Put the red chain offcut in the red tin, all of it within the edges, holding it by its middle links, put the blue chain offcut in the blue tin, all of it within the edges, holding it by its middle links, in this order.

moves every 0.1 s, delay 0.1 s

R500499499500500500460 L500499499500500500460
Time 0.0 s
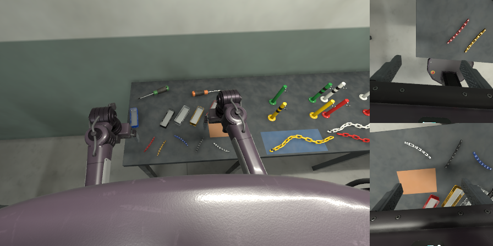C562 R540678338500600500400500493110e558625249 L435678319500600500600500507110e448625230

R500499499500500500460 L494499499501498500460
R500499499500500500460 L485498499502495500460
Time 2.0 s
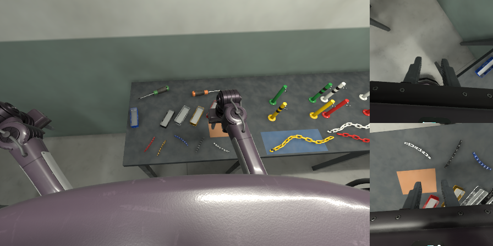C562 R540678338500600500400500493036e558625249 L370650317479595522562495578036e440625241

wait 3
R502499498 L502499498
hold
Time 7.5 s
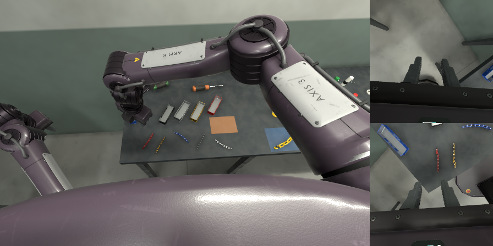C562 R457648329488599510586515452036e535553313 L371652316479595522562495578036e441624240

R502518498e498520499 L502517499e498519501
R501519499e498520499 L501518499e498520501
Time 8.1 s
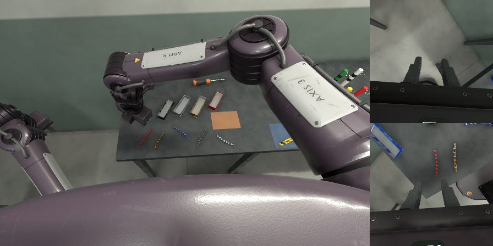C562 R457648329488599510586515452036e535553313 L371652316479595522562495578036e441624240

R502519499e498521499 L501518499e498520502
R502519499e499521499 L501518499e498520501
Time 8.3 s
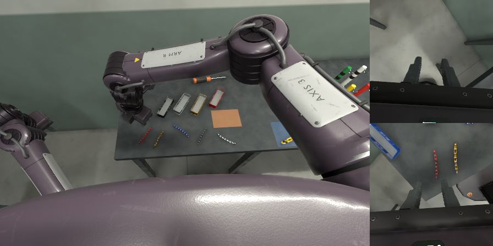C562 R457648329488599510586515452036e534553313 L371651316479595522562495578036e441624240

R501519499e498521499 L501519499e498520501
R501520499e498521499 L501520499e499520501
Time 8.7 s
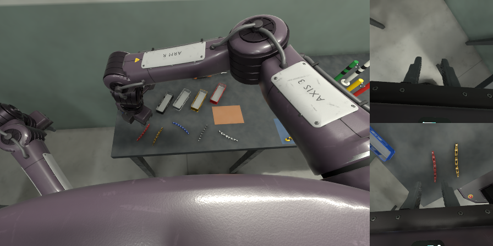C562 R457648329488599510586515452036e534553314 L371652316479595522562495578036e441624240

R501519499e498521499 L501519499e498520501
R501519499e498521499 L501519499e499520501
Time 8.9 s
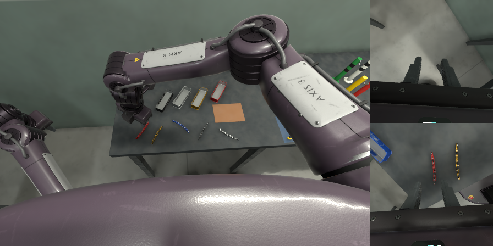C562 R457648329488599510586515452036e534553314 L371651316479595522562495578036e441624240

R501516499e499519500 L501516499e498520502
R501512499e500516500 L501511499e496519502
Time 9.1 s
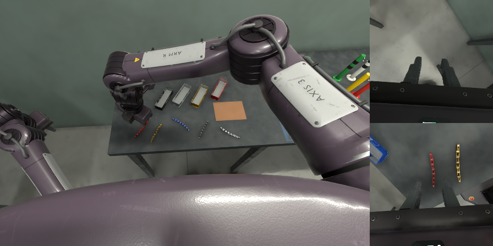C562 R457648329488599510586515452036e534553314 L371651316479595522562495578036e441624240

R502506499e499510500 L501506499e497512502
Le498503502
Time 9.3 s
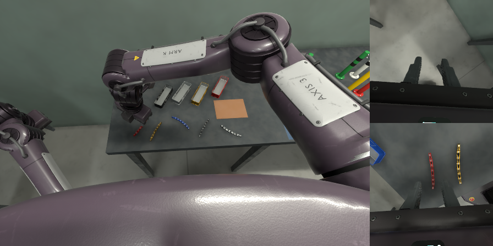C562 R457646329488599510586515452036e535552314 L371650316479595522562495578036e441624240

R501499499
hold
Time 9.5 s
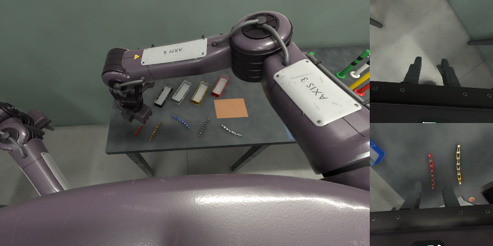C562 R457646329488599510586516452036e535553314 L371649316479595523562495578036e441625240

hold
hold
R499507500499500499486
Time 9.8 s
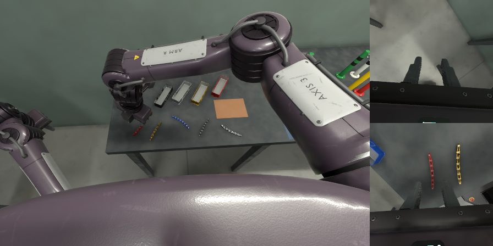C562 R457646329488599510586516452036e535553314 L371650316479595522562495578036e441625240

R498515502498500497500
R498523503497499496500
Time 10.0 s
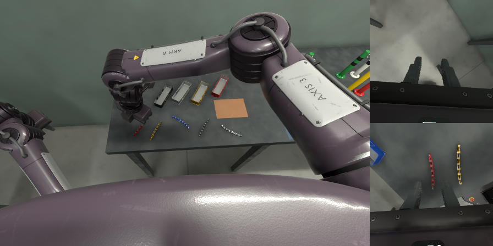C562 R457648329489599510587515452036e534554313 L371650316479595522562495578036e440625240

R498528502496499496500
R499526501
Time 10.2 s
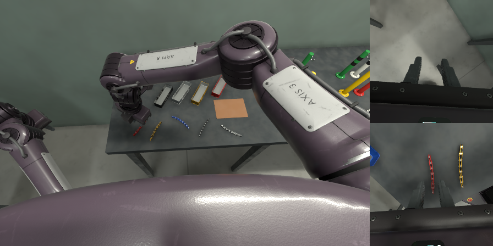C562 R456653330492599507587511452022e529556312 L371650316479595522562495578036e440625240

R500520500
R501514499500500500500
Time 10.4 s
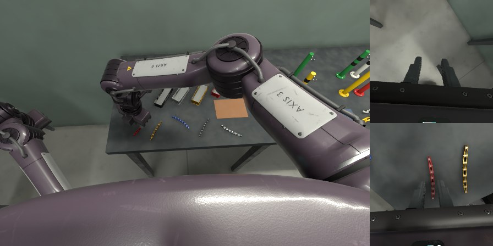C562 R456659330494600505588508452022e526560309 L371650316479595522562495578036e441625240

R501509499
R501504499
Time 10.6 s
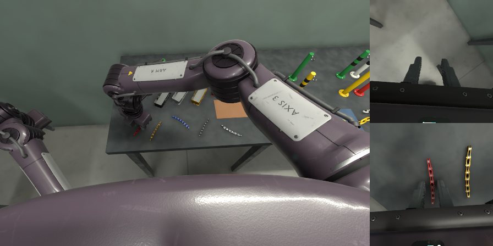C562 R455662330494600505588507452022e525562308 L371650316479595522562495578036e441625240

R501501499
R501501499500500500478 L501499500
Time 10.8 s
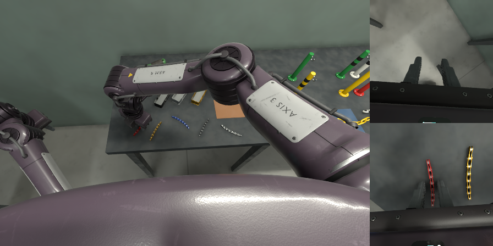C562 R455663330494600505588507452022e524563308 L371650316479595522562495578036e441625240

hold
hold
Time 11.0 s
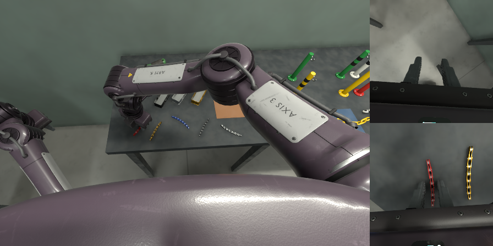C562 R455663331494600504588507452022e524563308 L371650316479595522562495578036e440625240

hold
hold
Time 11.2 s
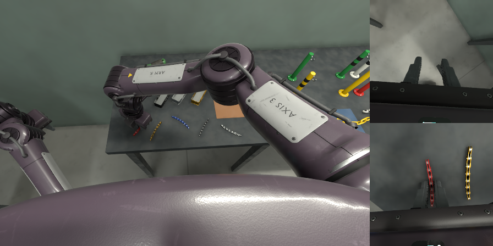C562 R455663330494600504588507452007e524563308 L371650317479595522562495578036e440625240

hold
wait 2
R500490499
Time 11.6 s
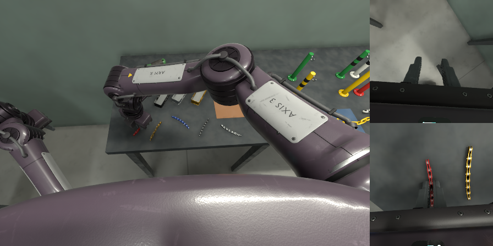C562 R455663330495600504588507452007e524563308 L371650317479595522562495578036e440625240

R501479500
R503467500
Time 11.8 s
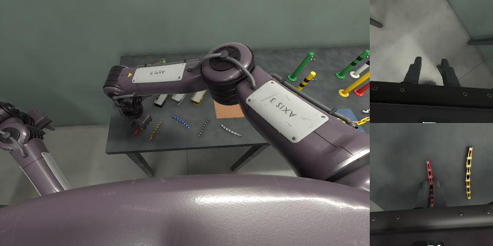C562 R455662330494600504588507452007e524562308 L371650317479595522562495578036e440625240

R507458502
R519460509500500499500
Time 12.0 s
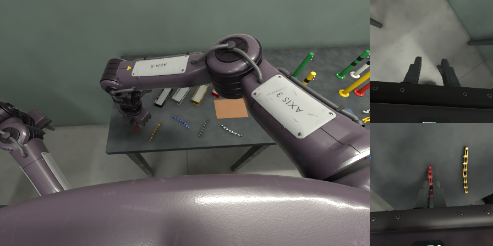C562 R456655330494600505587507452007e527558310 L371650316479595522562495578036e441625240

R531470517499500499500
R539484523
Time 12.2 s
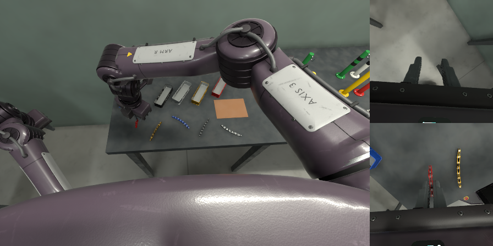C562 R459646333495600505588507452007e531553312 L371650316479595523562495578036e441625240

R544494526499500499500e531491509 Le499500502
R546499526e530492507
